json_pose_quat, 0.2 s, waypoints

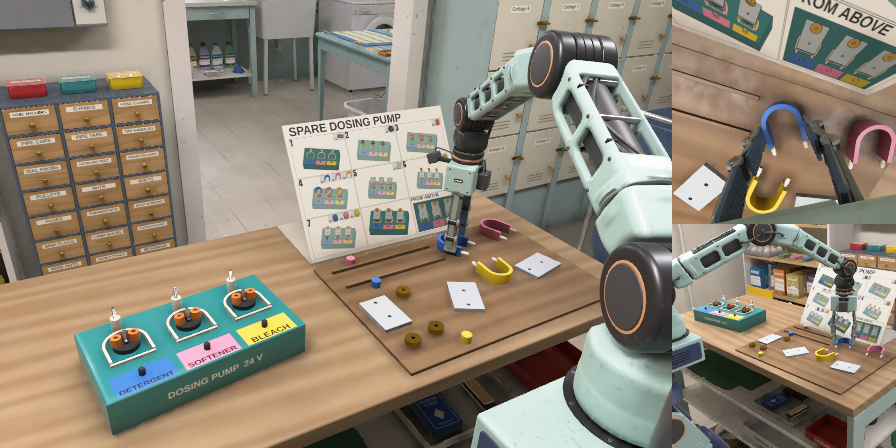R 621 -247 40, 0 0 -100, 56 -83 0, 57. Base. Camera -208 512 635, 78 -43 -46, -47 -88 3
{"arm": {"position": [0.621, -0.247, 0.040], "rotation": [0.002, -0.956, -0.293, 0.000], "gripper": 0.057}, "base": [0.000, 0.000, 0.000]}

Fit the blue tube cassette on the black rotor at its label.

{"arm": {"position": [0.622, -0.247, 0.048], "gripper": 0.047}}
